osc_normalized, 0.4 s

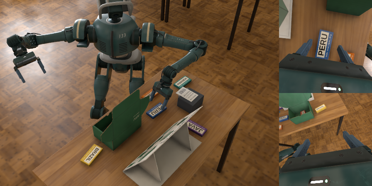R 492 -365 279, 50 53 -68, 74 -67 2, 110. L 423 302 70, 32 -28 -90, -65 -76 0, 84. Base. Camera 1636 329 1331, -71 -8 -70, -11 99 0

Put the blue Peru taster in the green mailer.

[0.000, 0.000, 0.000, 0.000, 0.000, 0.000, -1.00, 0.033, -0.026, -0.248, 0.000, 0.000, 0.007, -0.52, 0.000, 0.000, 0.000]
